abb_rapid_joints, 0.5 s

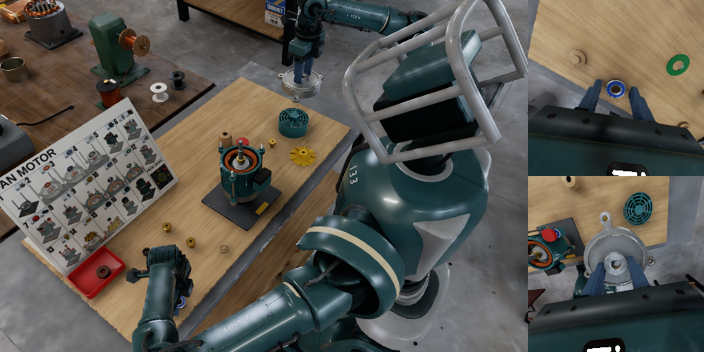R joints 109 58 -88 102 -76 105 -134, 437 -290 330, 1 0 -100, -1 -100 0, 40. L joints 84 69 -112 110 -103 64 -113, 382 334 29, 0 0 -100, 37 -93 0, 49. Torso joints 417. Base. Camera -4 547 979, 36 -54 -76, -81 -58 3
T_ROB_R: MoveAbsJ [109.4,58.1,-88.2,101.7,-76.3,105.4,-133.7], vmax, fine, tool0;
T_ROB_R: g_MoveTo 39.5;
T_ROB_L: MoveAbsJ [83.6,68.7,-112.3,110.5,-103.2,64.4,-113.1], vmax, fine, tool0;
T_ROB_L: g_MoveTo 48.8;
Set_torso [416.9];
Set_base [0.0,0.0,0.0];

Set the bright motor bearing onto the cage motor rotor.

T_ROB_R: MoveAbsJ [109.5,58.0,-88.1,101.7,-76.2,105.5,-133.6], vmax, fine, tool0;
T_ROB_R: g_MoveTo 0.0;
T_ROB_L: MoveAbsJ [83.2,68.6,-112.4,110.3,-103.6,63.9,-113.3], vmax, fine, tool0;
Set_base [-0.1,0.1,0.0];
